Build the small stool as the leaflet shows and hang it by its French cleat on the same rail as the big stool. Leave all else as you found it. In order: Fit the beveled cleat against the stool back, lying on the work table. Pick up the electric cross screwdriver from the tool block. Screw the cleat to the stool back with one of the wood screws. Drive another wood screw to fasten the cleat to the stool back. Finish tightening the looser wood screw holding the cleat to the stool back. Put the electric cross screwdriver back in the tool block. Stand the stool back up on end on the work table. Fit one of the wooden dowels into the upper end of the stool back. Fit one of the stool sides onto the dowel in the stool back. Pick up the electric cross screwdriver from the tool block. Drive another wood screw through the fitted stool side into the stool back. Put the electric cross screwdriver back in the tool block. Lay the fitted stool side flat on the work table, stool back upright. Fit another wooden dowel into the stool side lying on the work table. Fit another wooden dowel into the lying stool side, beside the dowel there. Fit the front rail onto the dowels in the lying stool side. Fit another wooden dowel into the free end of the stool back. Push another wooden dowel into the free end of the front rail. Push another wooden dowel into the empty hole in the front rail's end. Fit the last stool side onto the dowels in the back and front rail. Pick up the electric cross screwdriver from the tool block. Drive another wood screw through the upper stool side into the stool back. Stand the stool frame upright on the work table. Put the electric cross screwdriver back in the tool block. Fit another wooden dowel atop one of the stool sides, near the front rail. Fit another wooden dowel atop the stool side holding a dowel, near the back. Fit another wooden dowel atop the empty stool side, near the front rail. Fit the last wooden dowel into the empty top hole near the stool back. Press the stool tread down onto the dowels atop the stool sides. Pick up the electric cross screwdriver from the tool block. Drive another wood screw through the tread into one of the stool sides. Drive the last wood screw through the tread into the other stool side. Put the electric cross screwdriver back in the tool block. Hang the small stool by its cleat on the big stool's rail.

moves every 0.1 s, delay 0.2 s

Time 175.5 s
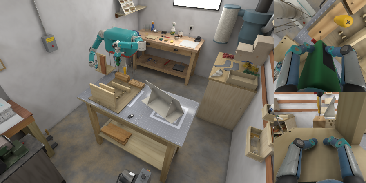C539 R387773702586504448461571441022t500482623i518500623m500518622r482500623e335749799 L443727668497600498588502452035t500523621i524500621m500474622r476500621e513667646

Ri458497459m501459462r541497459 L504511503
Ri458497459m501459462r541497459 L503511503
Ri458497459m501459462r541497459 L502507502
Ri458497459m501459462r541497459 L501502501
Ri458497458m501459462r541497458
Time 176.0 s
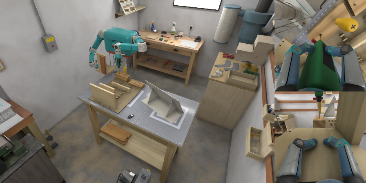C539 R387773702586504448461571441022t500482623i518500623m500518622r482500623e335749799 L445733669497600498588502452035t500523621i524500621m500474622r476500621e514670645

Ri458497458m501459462r541497458
Ri458497458m501459462r541497458
Ri458497458m501459462r541497458
Ri458497458m501459462r541497458 L500499501
Ri458497458m501459462r541497458 L500501501
Ri458497458m501459462r541497458 L501503501
Ri458497458m501460462r541497458 L501503501
Ri458497459m501460463r541497459 L501503501
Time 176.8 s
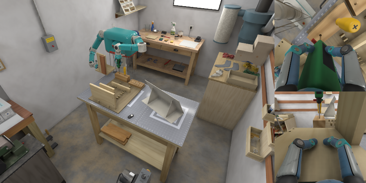C539 R387773702586504448461571441022t500482623i518500623m500518622r483500623e335749799 L445734668497600499588502452035t500523621i524500621m500474622r476500621e514671645

Ri458497459m501460463r541497459 L501503501
R500499501500500500500i458497459m501460463r541497459 L501498501
Rt500530479i458497458m501460462r541497458 L501497501
Ri458497459m501460463r541497459 Lt500471481i459501468r541501469
R501496501i458497458m501460463r541497459
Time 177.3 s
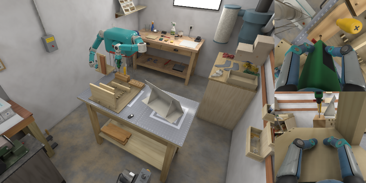C539 R387774702585505448461571442022t500482623i518500623m500518622r483500623e334749799 L445735669497600499588502452035t500523621i524500621m500474622r476500621e514671645

Ri458497459m501460463r541497459
Ri458497458m501460463r541497459
Ri458497459m501460463r541497459
Ri458497458m501460463r541497459 L500498501
Ri458497458m501460463r541497459 L500499501
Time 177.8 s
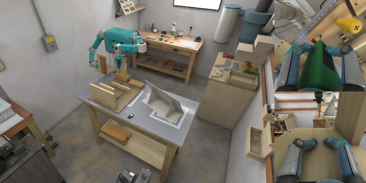C539 R387774702585505448461571442022t500482623i518500623m500518622r483500623e334749799 L445735669497600499588502452035t500523621i524500621m500474622r476500621e514671645

R501497501i458497458m501460463r541497459 L501501501
Ri458497458m501460463r541497459 L501501501
Ri458497458m501460463r541497459 L501501501
Ri458497458m501460463r541497459 L500501501
Ri458497458m501460463r541497459 L500501501
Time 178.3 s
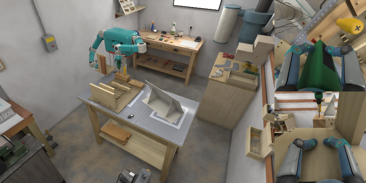C539 R387774702585505448461571442022t500482623i518500623m500518622r483500623e334749799 L445736668497600499588502452035t500523621i524500621m500474622r476500621e514672645

Ri458497458m501460463r541497459 L501501501
Ri458497458m501460463r541497459 L501501501
Ri458497458m501460463r541497459 L501500501
Ri458497458m501460463r541497459 L500500501
Ri458497458m501460463r541497459 L500501501
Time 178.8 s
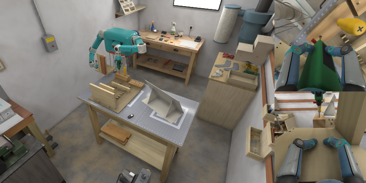C539 R387774702585505448461571442022t500482623i518500623m500518622r483500623e334749799 L445738668497600499588502452035t500523621i524500621m500474622r476500621e513673645

Ri458497458m501460463r541497459 L500501501
Ri458497458m501460463r541497459 L501501501
Ri458497458m501460463r541497459 L501501502
Ri458497458m501460463r541497459 L500501502
Ri458497458m501460463r541497459 L500501501
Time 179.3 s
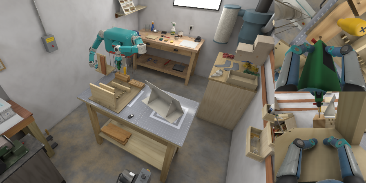C539 R387774702585505448461571442022t500482623i518500623m500518622r483500623e334749799 L445740668498600499588502452035t500523621i524500621m500474622r476500621e513674644

Ri458497458m501460463r541497459 L500501501
Ri458497458m501460463r541497459 L501500501500500500500
Ri458497459m501460464r541497460 L501500501
Ri458497459m501460464r541497460 L500501501
Ri458497458m501460464r541497460 L500501501
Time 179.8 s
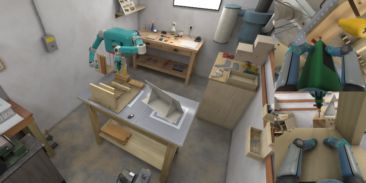C539 R387774702585505448461571442022t500482623i518500623m500518622r483500623e334749799 L445741668498600499588501452035t500523621i524500621m500474622r476500621e513675644

Ri458497458m501460464r541497460 L501501501
Ri458497458m501460464r541497460 L501501501
Ri458497458m501460464r541497459 L500501501
Ri458497458m501460464r541497459 L500501501
Ri458497458m501460464r541497459 L500501501
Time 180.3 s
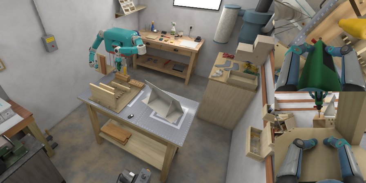C539 R387774702585505448461571442022t500482623i518500623m500518622r483500623e334749799 L445743668498600499588501452035t500523621i524500621m500474622r476500621e513676644

Ri458497458m501460464r541497460 L500500501
Ri458497458m501460464r541497460 L501500501
Ri458497458m501460464r541497460 L501501501
Ri458497458m501460464r541497459 L500501501
Ri458497458m501460464r541497459 L500501501
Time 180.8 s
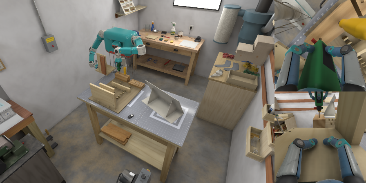C539 R387774702585505448461571442022t500482623i518500623m500518622r483500623e334749799 L445745668498600499588501452035t500523621i524500621m500474622r476500621e512677644

Ri458497458m501460464r541497459 L500501501
Ri458497458m501460464r541497460 L501501502i459501468r541501468
Ri458497458m501460464r541497460 L501501502
Ri458497458m501460464r541497459 L500501501
Ri458497458m501460464r541497459 L500500501
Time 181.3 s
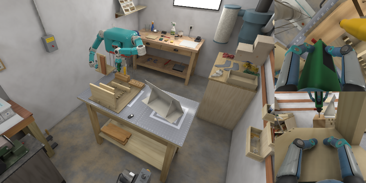C539 R387774702585505448461571442022t500482623i518500623m500518622r483500623e334749799 L445747668498600499588501452035t500523621i524500621m500474622r476500621e512679644

Ri458497458m501460464r541497459 L500500501
Ri458497458m501460465r541497460 L500501501
Ri458497458m501460465r541497460 L500501501
Ri458497458m501460465r541497460 L500501501
Ri458497458m501460465r541497460 L500501501
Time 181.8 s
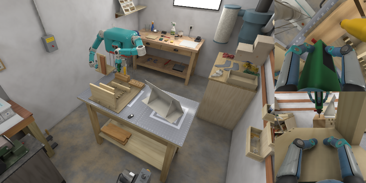C539 R387774702585505448461571442022t500482623i518500623m500518622r483500623e334749799 L445748668498600499588501452035t500523621i524500621m500474622r476500621e512680644

Ri458497458m501460465r541497460
Ri458497458m501460465r541497460
Ri458497458m501460465r541497460
Ri458497458m501460465r541497460 L501499501
Ri458497458m501460465r541497460 L500499501
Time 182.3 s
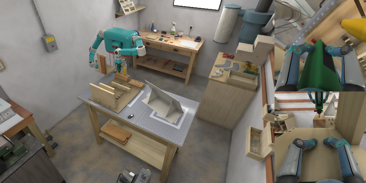C539 R387774702585505448461571442022t500482623i518500623m500518622r483500623e334749799 L445749668498600499588501452035t500523621i524500621m500474622r476500621e512680644

Rt500530478i458497458m501460465r541497460
Ri458497458m501460465r541496460 L499497502
Ri458497458m501460465r541496460 L499498502
Ri458497458m501460465r541496460 L499497502
Ri458497458m501460465r541496460 L500496503
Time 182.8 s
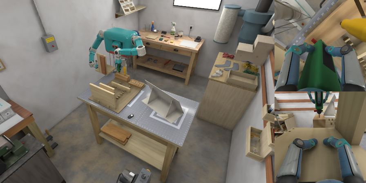C539 R387774702585505448461571442022t500483623i518500623m500518622r483500623e334749799 L444749668498600499588501452035t500523621i524500621m500474622r476500621e512680644

Ri458497458m501460465r541496460 L500498503
Ri458497458m501460465r541496460 L500499502
Ri458497457m501460465r541496460 L500501502
Ri458497458m501460465r541496460 L501501501
Ri458497458m501460465r541496460
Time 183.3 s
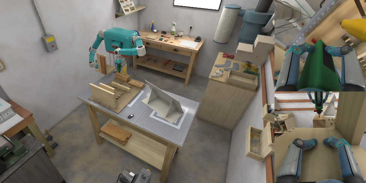C539 R387774702585505448461571442022t500483623i518500623m500518622r483500623e334749799 L444749669498600498588501452035t500523621i524500621m500474622r476500621e512680644

Ri458497458m501460465r541496460 L500500502i459501468r541501468
Ri458497458m501460465r541496460 L502499501
Ri458497457m501460465r541496460
Ri458497457m501461465r541496460 L502498501i459501468r541501468
Ri458497458m501461465r541496460 L501497500i459501468r541501468
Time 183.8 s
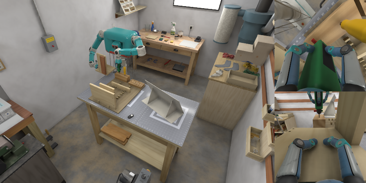C539 R387774702585505448461571442022t500483623i518500623m500518622r483500623e334749799 L445749668498600499588501452035t500523621i524500621m500474622r476500621e512680644

Ri458497458m501461465r541496460 L501498499i459501468r541501468
Ri458497457m501461465r541496460 L501499499i459501468r541501468
Ri458497457m501461465r541496460 L501500500i459501468r541501468
Ri458497457m501461465r541496460 L501501500i459501468r541501468
Ri458497458m501461465r541496460 L500501501i459501468r541501468
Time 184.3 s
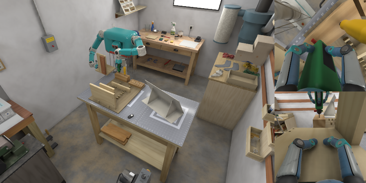C539 R387774702585505448461571442022t500483623i518500623m500518622r483500623e334749799 L445749668498600499588502452035t500523621i524500621m500474622r476500621e513680644

Ri458497458m501461465r541496460 L501500500i459501468r541501468
Ri458497457m501461465r541496460 L500499499i459501468r541501468
Ri458497457m501461465r541496460 L499499500i459501468r541501468
Ri458497457m501461465r541496460 Li459501468r541501468
Ri458496458m501461466r541496460 L499497500i459501468r541501468
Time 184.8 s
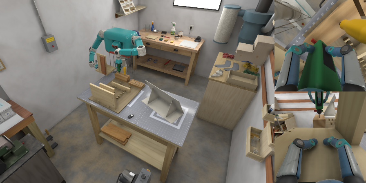C539 R387774702585505448461571442022t500483623i518500623m500518622r483500623e334749799 L445749668498600499588502452035t500523621i524500621m500474622r476500621e513680644

Ri458496458m501461466r541496460 L498498500i459501468r541501468
Ri458497457m501461465r541496460 L498497501i459501468r541501468
Ri458497457m501461466r541496460 L499496502i459501468r541501468
Ri458496457m501461465r541496460 L499498502i459501467r541501467
Ri458496458m501461466r541496460 L499499501i459501467r541501467
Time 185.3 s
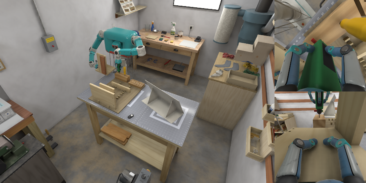C539 R387774702585505448461571442022t500483623i518500623m500518622r483500623e334749799 L444749668498600499588501452035t500523621i524500621m500474622r476500622e512680644

Ri458496458m501461466r541496460 L499501501i459501468r541501468
Ri458496457m501461466r541496460 Li459501468r541501468
Ri458496457m501461466r541496460 L500501501i459501468r541501467
Ri458496457m501461466r541496460 Li459501468r541501467
Ri458496457m502461466r541496460 L501501502i459501468m500543468r541501467
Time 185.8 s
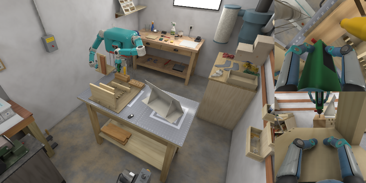C539 R388774702585505448461571442022t500483623i518500623m500518622r483500623e334749799 L444749668498600499588501452035t500523621i524500621m500474622r476500621e511680644

Ri458496457m502461466r541496460 L501500501i459501468r541501467
Ri458496457m502461466r541496460 Li459501468r541501467
Ri458496457m502461466r541496460 Li459501468r541501467
Ri458496457m502461466r541496460 L500500502i459501468r541501467
Ri458496457m502461466r541496460 L500499503i459501468r541501467
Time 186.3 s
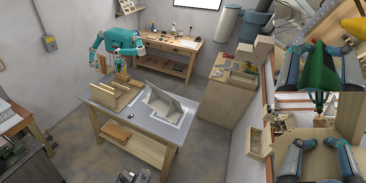C539 R387774702585505448461571442022t500483623i518500623m500518622r483500623e334749799 L444749668498600499588501452035t500523621i524500621m500474622r476500621e512680644

Ri458496457m502461466r541496460 L501499503i459502468r541502467
Ri458496457m502461466r541496460 L501498503i459502468r541502467
Ri458496457m502461466r541496460 L501498504i459502468r541502467
Ri458496457m502461466r541496460 L501498504i459502468r541502467
Ri458496457m502461466r541496460 L502497504i459502468r541502467
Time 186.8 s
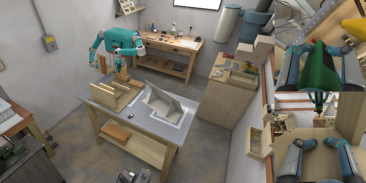C539 R387774702585505448461571442022t500483623i518500623m500518622r483500623e334749799 L444749669498600499588501452035t500523621i524500621m500474622r476500621e512680644

Ri458496457m502461466r541496460 Li459502468r541502467
Ri458496457m502461466r541496460 L501499502i459502467r541502467
Ri458496458m502461467r541496461 L501500502i459502468r541502467
Ri458496458m502461467r541496461 L501501502i459502468r541502467
Ri458496457m502461467r541496461 Li459502468r541502467
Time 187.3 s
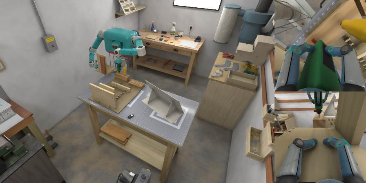C539 R387774702585505448461571442022t500483623i518500623m500518622r483500623e334749799 L445749669498600498588501452035t500523621i524500621m500474622r476500621e512680644

Rt500531478i458496457m502461467r541496461 L501501501i459502468r541502467
Ri458496457m502461467r541496461 L502500501i459502468r541502467
Ri458496457m502461467r541496461 L503499500i459502468r541502467
Ri458496457m502461467r541496461 Li459502468r541502467
Ri458496457m502461467r541496461 L503498501i459502468r541502467
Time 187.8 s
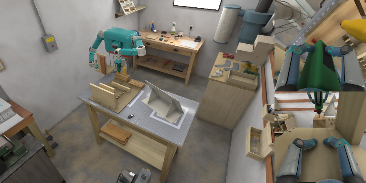C539 R387774702585505448461571442022t500483623i518500623m500518622r483500623e334749799 L445749669497600498588501452035t500523621i524500621m500474622r476500621e512680644

Ri458496457m502461467r541496461 L503498500i459502468r541502467
Ri458496457m502461467r541496461 L501498500i459502468r541502467
Ri458496457m502461467r541496461 L500497499i459502467r541502467
Ri458496457m502461467r541496461 L501497499i459502468r541502467
Ri458496457m502461467r541496461 L501499499i459502468r541502467
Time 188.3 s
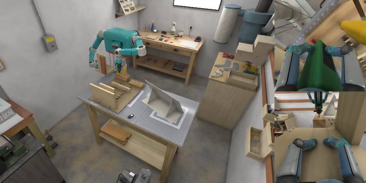C539 R387774702585505448461571442022t500483623i518500623m500518622r483500623e334749799 L445749668497600499588502452035t500523621i524500621m500474622r476500621e513680644

Ri458496457m502461467r541496461 L501500500i459502468r541502467
Ri458496457m502461467r541496461 L501501500i459502468r541502467
Ri458496457m502461467r541496461 L501501501i459502468r541502467
Ri458496457m502461467r541496461 Li459502468r541502467
Ri458496457m502461467r541496461 L501500500i459502468r541502467
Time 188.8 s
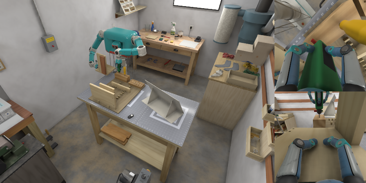C539 R387774702585505448461571442022t500483623i518500623m500518622r483500623e334749799 L445749668497600499588502452035t500523621i524500621m500474622r476500621e513680644

Ri458496457m502461467r541496461 L501499499i459502468r541502467
Ri458496457m502461467r541496461 Li459502468r541502467
Ri458496457m502461467r541496461 L499498499i459502468r541502467
Ri458496457m502461467r541496461 Li459502468r541502467
Ri458496457m502461467r541496461 L500498500i459502468r541502467
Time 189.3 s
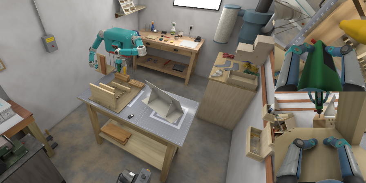C539 R387774702585505448461571442022t500483623i518500623m500518622r483500623e334749799 L445749668497600499588502452035t500523621i524500621m500474622r476500621e513680644

Ri458496457m502461467r541496461 L499497500i459502468r541502467
Ri458496457m502461467r541496461 L498497500i459502468r541502467
Ri458496457m502461467r541496461 L498498499i459502468r541502467
Ri458496457m502461467r541496461 L499500500i459502468r541502467
Ri458496457m502461467r541496461 L500501501i459502468r541502467
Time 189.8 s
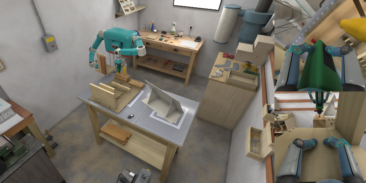C539 R387774702585505448461571442022t500483623i518500623m500518622r483500623e334749799 L444749667498600499588502452035t500523621i524500621m500474622r476500621e513680644

Ri458496457m502461467r541496461 L501502501i459502468r541502467
Ri458496457m502461467r541496461 L502501501i459502468r541502467
Ri458496457m502461467r541496461 L502500502i459502468r541502467
Ri458496457m502461467r541496461 L500499503i459502468r541502467
Ri458496457m502461467r541496461 L500499502i459502468r541502467
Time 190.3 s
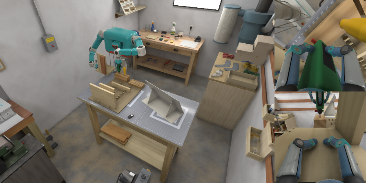C539 R387774702585505448461571442022t500483623i518500623m500518622r483500623e334749799 L444749667498600499588502452035t500523621i524500621m500474622r476500621e512680644

Ri458496457m502461467r541496461 L500498502i459502468r541502467
Ri458496457m502461467r541496461 L500498503i459502468r541502467
Ri458496457m502461467r541496461 Li459502468r541502467
Ri458496457m502461467r541496461 L500497502i459502468r541502467
Ri458496457m502461467r541496461 L500498503i459502468r541502467
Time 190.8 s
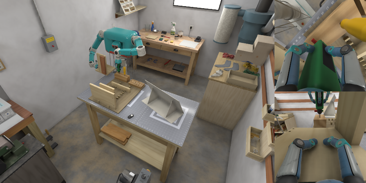C539 R387774702585505448461571442022t500483623i518500623m500518622r483500623e334749799 L444749668498600499588501452035t500523621i524500621m500474622r476500621e512680644

Ri458496457m502461467r541496461 L499499503i459502468r541502467
Ri458496457m502461467r541496461 L499500503i459502468r541502467
Ri458496457m502461468r541496461 L500500502i459502468r541502467
Ri458496457m502462468r541496461 L500501502i459502468r541502467
Ri458496457m502462468r541496461 L501501502i459502468r541502467
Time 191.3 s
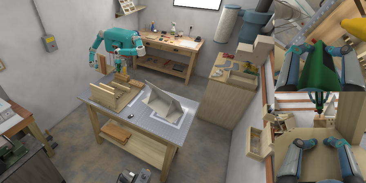C539 R388774702585505448461571442022t500483623i518500623m500518622r483500623e334749799 L444749668498600498588501452035t500523621i524500621m500474622r476500621e511681644

Rt500531477i458496456m502462467r541496461 L501501502i459502468r541502467
Ri458496456m502462467r541496461 Li459502468r541502467
Ri458496457m502462468r541496461 L501501501i459502468r541502467
Ri458496457m502462468r541496461 L500500502i459502468r541502467
Ri458496457m502462468r541496461 L500499504i459502468r541502467
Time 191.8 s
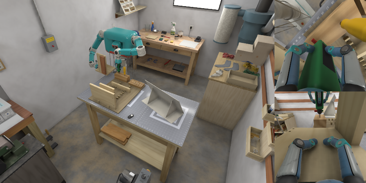C539 R387774702585505448461571442022t500483623i518500623m500518622r483500623e334749799 L444749668498600498588501452035t500523621i524500621m500474622r476500621e512681644

Ri458496456m502462468r541496461 L500499504i459502468r541502467
Ri458496456m502462468r541496461 L501498504i459502468r541502467
Ri458496457m502462468r541496461 Li459502468r541502467
Ri458496457m502462468r541496461 L500499502i459502468r541502467
Ri458496457m502462468r541496461 Li459502468r541502467
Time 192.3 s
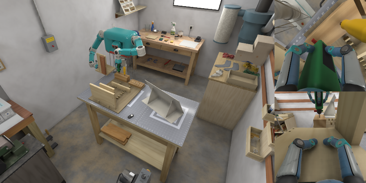C539 R387774702585505448461572442022t500483623i518500623m500518622r483500623e334749799 L444749669498600498588501452035t500523621i524500621m500474622r476500621e511681644

Ri458496456m502462468r541496461 L501500502i459502468r541502467
Ri458496456m502462468r541496461 Li459502468r541502467
Ri458496457m502462468r541495461 L501501502i459502468r541502467
Ri458496457m502462468r541495461 Li459502468r541502467
Ri458496456m502462468r541495461 L502499504i459502468r541502467
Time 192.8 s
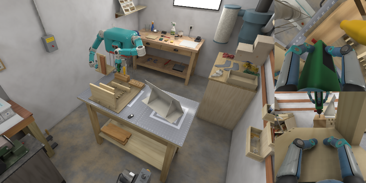C539 R387774702585505448461571442022t500483623i518500623m500518622r483500623e334749799 L444749669498600498588501452035t500523621i524500621m500474622r476500621e511681644

Ri458496456m502462468r541495461 Li459502468r541502467
Ri458496457m502462468r541495461 L502499503i459502468r541502467
Ri458496457m502462468r541495461 L503498503i459502468r541502467
Ri458496456m502462468r541495461 Li459502468r541502467
Ri458496456m502462468r541495461 L502500502i459502468r541502467
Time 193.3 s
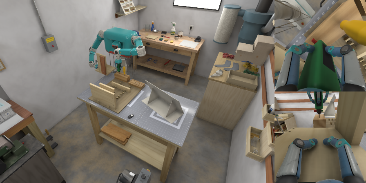C539 R387774702585505448461572442022t500483623i518500623m500518622r483500623e334749799 L444749669497600498588501452035t500523621i524500621m500474622r476500621e512681644

Ri458496457m502462468r541495461 L501500501i459502468r541502467
Ri458496457m502462468r541495461 L501501501i459502468m500543469r541502467
Ri458496456m502462468r541495461 Li459502468r541502467
Ri458496456m502462468r541495461 L502500501i459502468r541502467
Ri458496457m502462469r541495462 L504499501i459502468r541502467
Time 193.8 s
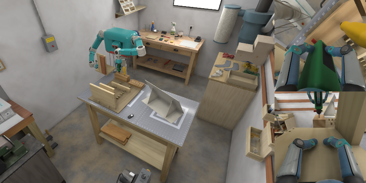C539 R387774702585505448461571442022t500483623i518500623m500518622r483500623e334749799 L444749669497600498588502452035t500523621i524500621m500474622r476500621e512681644

Ri458496457m502462468r541495461 L503499501i459502468r541502467
Ri458496456m502462468r541495461 L503498501i459502468r541502467
Ri458496456m502462468r541495461 L504498501i459502468r541502467
Ri458496457m502462469r541495462 L503498501i459502468r541502467
Ri458496457m502462469r541495462 L502497500i459502468r541502467
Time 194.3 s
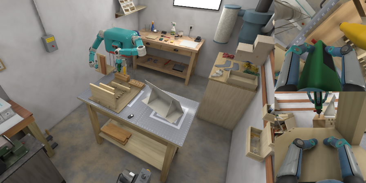C539 R387774702585505448461572442022t500483623i518500623m500518622r483500623e334749799 L445749669497600499588502452035t500523621i524500621m500474622r476500621e513680644

Ri458496457m502462469r541495462 Li459502468r541502467
Ri458496456m502462469r541495462 L502499500i459502468r541502467
Ri458496456m502462469r541495462 L502500500i459502468r541502467
Ri458496457m502462469r541495462 L502501500i459502468r541502467
Ri458496457m502462469r541495462 L501501500i459502468r541502467
